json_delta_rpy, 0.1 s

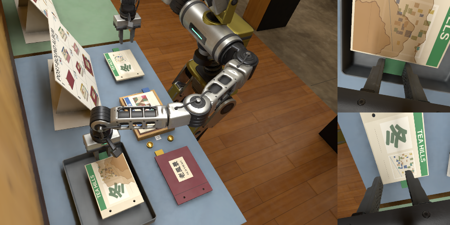R 307 -239 141, 0 0 -100, 100 -6 0, 40. L 601 232 51, 0 -1 -100, 100 -5 0, 31. Base. Camera 759 708 906, -42 -49 -76, -86 49 16

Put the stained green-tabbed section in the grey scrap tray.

{"left": {"position": {"x": -0.2, "y": -0.7, "z": -9.4}, "rotation": {"roll": 0.4, "pitch": -0.1, "yaw": 0.5}, "grip": 0.00}}
